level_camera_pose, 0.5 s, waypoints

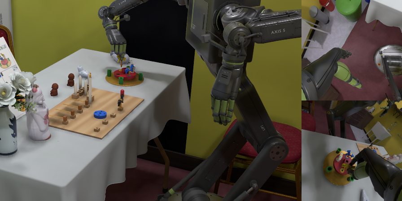R -100 798 2275, 7 100 -6, 50 -9 -86, 1, tips 16 35 124, 17 56 125, 7 45 63, -10 43 56, -22 42 51. L 263 605 1359, 38 83 42, 55 -56 62, 96, tips 15 12 123, 21 -106 124, 4 -106 125, -13 -107 122, -28 -104 102. Base. Camera 1635, 2 41 91, 100 -6 0
R475700819507600494550491414001t500500500i500500500m500500500r500500500l500500500 L566651590538583542555444562096t500500500i500500500m500500500r500500500l500500500 B500500500

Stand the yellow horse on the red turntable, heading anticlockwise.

R475701819506600494550492414000t501511496i502488495l501499500
